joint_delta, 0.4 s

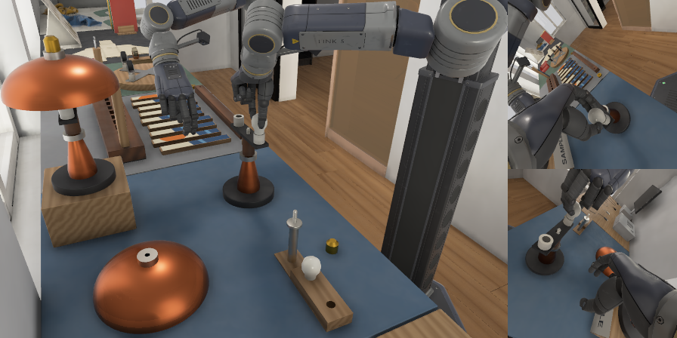R joints 62 61 -84 56 100 -73 -87, 504 -354 964, 0 -1 -100, 31 95 -1, 55, tips 15 12 124, 24 81 125, 7 81 125, -10 40 66, -21 39 60. L joints -16 61 -62 45 86 -75 -74, 422 -189 1006, 0 1 -100, 55 84 1, 27, tips 16 -26 125, 24 -68 126, 6 -68 125, -10 -43 56, -22 -42 51. Torso joints 750. Base. Camera 977 381 1348, -59 -63 -51, -73 69 0

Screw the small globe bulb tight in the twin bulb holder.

R500500500499500500499499t500500500i500500500m500500500r500500500l500500500 L500500500500499501502506t500504500i500497500m500497500r500500500l501501501 B500500500
